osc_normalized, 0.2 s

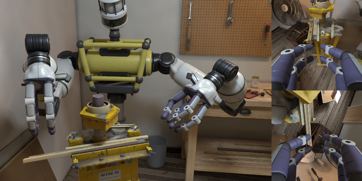R 966 -110 110, 57 24 -79, 72 32 61, 44, tips 30 -35 234, 29 35 235, -29 35 235, -29 -35 235. L 751 358 58, 40 -69 -60, -90 -41 -12, 26, tips 30 26 235, 29 -26 235, -29 -26 234, -29 26 235. Camera 1722 278 476, -96 -8 -28, -8 100 1

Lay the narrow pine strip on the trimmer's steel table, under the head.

[-0.012, -0.009, 0.064, 0.017, -0.039, -0.002, 0.56, 0.000, 0.000, 0.000, 0.000, 0.000, 0.000, 0.000, 0.000, 0.000, 0.000, 0.000, 0.000, -0.002, 0.002, 0.003, 0.008, 0.003, -0.006, 0.73, 0.000, 0.000, 0.000, 0.000, 0.000, 0.000, 0.000, 0.000, 0.000, 0.000, 0.000, 0.000]
